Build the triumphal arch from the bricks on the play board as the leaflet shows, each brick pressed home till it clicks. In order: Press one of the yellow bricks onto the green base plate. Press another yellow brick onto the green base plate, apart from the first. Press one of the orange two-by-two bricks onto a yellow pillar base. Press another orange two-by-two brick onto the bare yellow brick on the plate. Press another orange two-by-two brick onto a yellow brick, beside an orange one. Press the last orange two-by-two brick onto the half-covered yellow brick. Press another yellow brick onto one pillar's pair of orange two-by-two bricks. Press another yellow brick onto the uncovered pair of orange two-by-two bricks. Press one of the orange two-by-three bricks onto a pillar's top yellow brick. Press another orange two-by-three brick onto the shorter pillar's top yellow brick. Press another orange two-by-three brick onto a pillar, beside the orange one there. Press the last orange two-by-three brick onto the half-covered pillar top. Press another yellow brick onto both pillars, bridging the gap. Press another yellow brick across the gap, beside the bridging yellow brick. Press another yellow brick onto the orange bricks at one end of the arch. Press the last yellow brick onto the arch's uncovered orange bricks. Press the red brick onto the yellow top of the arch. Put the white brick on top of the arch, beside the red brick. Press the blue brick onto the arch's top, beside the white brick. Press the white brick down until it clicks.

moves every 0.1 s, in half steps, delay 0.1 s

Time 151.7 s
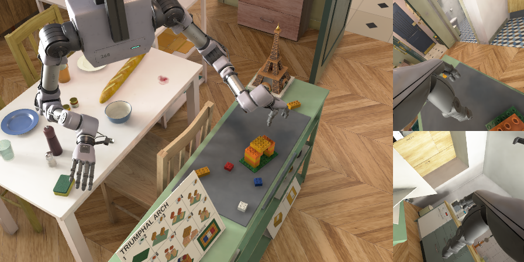C547 R394814487482571432533439427096t515488623i526605624m505606625r484606622l460602603e335814593 L585860612500600499420499440081t515501624i525406625m505405625r489460566l473462559e514800662

L549528590500506500500
L549528590502508499500
L549528590502508499500
L548530588500508500500
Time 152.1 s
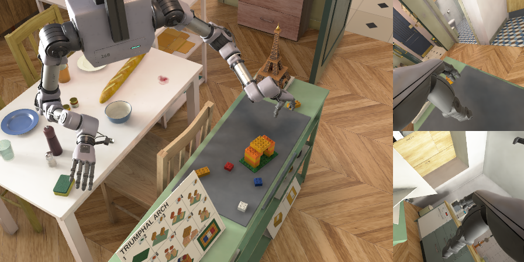C547 R394814487482571432533439427096t515488623i526605624m505606625r484606622l460602603e335814593 L594865629500600499417500444081t515501624i525406625m505405625r489460566l473462559e519792671

L551530592500506500500
L548528588502506499500
L547528587502506499500
L544530582502506499500
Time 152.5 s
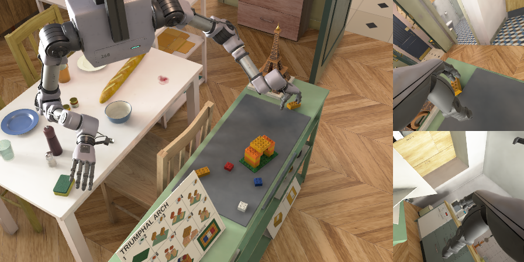C547 R394814487482571432533439428096t515488623i526605624m505606625r484606622l460602603e335814593 L606872650499600500414499449081t515501624i525406625m505405625r489460566l473462559e522786676

L540528570502506499500
L528530549500504500500
L518530532
L508524514500502497500
